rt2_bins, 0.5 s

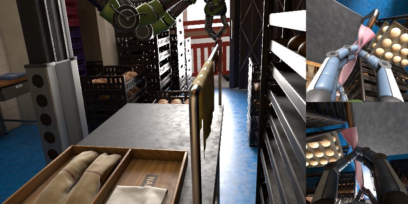R 651 108 399, 1 0 -100, -100 4 -1, 0, tips 0 -8 144, 12 3 145, -12 3 145. L 650 284 399, 1 -1 -100, 94 33 0, 0, tips 0 10 143, 12 -4 145, -12 -9 145. Base. Camera 717 -1063 470, -29 91 -29, 96 28 -8

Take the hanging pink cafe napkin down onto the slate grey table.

0 108 126 158 128 120 128 254 128 128 128 128 128 128 128 128 128 109 125 158 128 119 128 255 128 128 128 128 128 128 128 128 128 128 128 128
